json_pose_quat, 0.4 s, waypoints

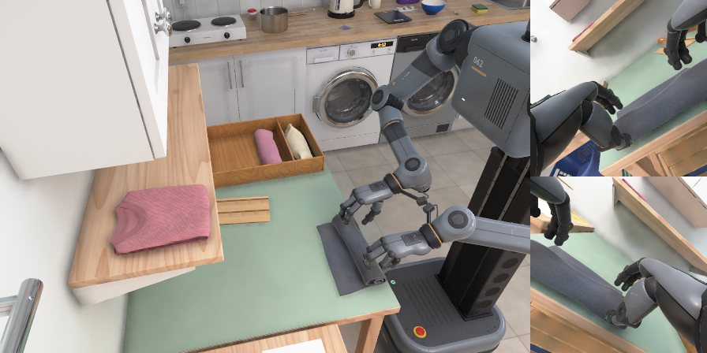R 449 26 877, 38 3 -93, 93 -1 38, 50, tips 16 13 124, 27 80 125, 6 80 125, -13 40 67. L 448 189 879, 37 -4 -93, -93 0 -37, 51, tips 17 -13 123, 27 -80 125, 6 -81 125, -13 -40 66. Base. Camera 823 735 1699, -12 -76 -64, -98 19 -5
{"right": {"position": [0.449, 0.026, 0.877], "rotation": [0.125, 0.696, 0.691, 0.148], "gripper": 0.050, "thumb": [0.016, 0.013, 0.124], "index": [0.027, 0.080, 0.125], "middle": [0.006, 0.080, 0.125], "ring": [-0.013, 0.040, 0.067]}, "left": {"position": [0.448, 0.189, 0.879], "rotation": [0.120, -0.693, 0.696, -0.148], "gripper": 0.051, "thumb": [0.017, -0.013, 0.123], "index": [0.027, -0.080, 0.125], "middle": [0.006, -0.081, 0.125], "ring": [-0.013, -0.040, 0.066]}, "base": [0.000, 0.000, 0.000]}

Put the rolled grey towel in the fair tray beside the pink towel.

{"right": {"position": [0.443, 0.025, 0.874], "rotation": [0.154, 0.690, 0.686, 0.174], "gripper": 0.056, "thumb": [0.016, 0.011, 0.124], "index": [0.026, 0.082, 0.125], "middle": [0.006, 0.083, 0.125]}, "left": {"position": [0.442, 0.190, 0.874], "rotation": [0.150, -0.686, 0.690, -0.174], "gripper": 0.056, "thumb": [0.017, -0.011, 0.123], "index": [0.026, -0.083, 0.125], "middle": [0.006, -0.083, 0.125]}}
